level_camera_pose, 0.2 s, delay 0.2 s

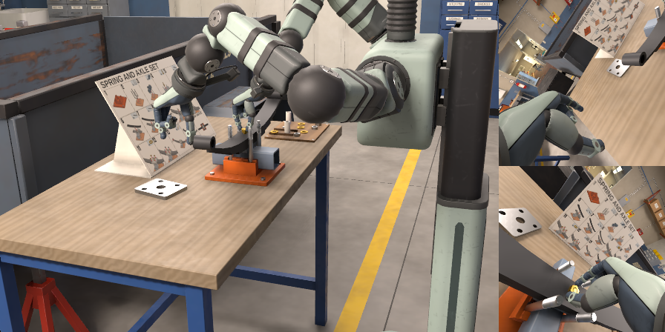R -29 452 1576, -2 100 2, -79 -3 61, 9, tips 15 24 105, 13 53 106, 6 38 52, -9 36 47. L -158 348 1158, -1 100 1, 81 1 -59, 39, tips 12 -4 104, 12 -75 106, 5 -36 62, -8 -33 55. Base. Camera 1388, -1 34 94, 100 3 0
R493613644498600502421497561009t500500500i500500500m500500500r500500500 L461587540499600501581501441039t500500500i500500500m500500500r500500500 B500500500

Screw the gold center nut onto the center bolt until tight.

R493613644497600499402497479015t498497500i500506499m500499506r500499506 L461587540499600500581501441039
